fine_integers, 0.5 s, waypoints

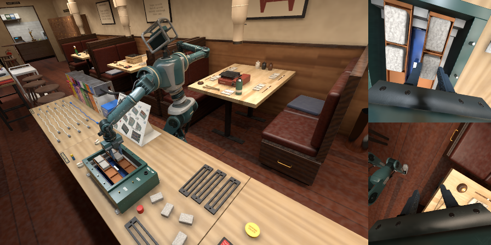R 221 -538 279, 1 0 -100, 46 -89 0, 52. L -29 707 105, 0 0 -100, -25 -97 0, 39. Base. Camera -836 1183 814, 46 -71 -54, -87 -49 -9
22082,-53775,27930,30505,7421,96,5203,-2942,70718,10482,-31120,3993,-60,3902,0,0,0

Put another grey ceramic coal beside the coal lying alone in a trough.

22096,-53811,27944,30451,7468,-6,5203,-2930,70707,9976,-31195,3988,-71,3102,3,-8,3
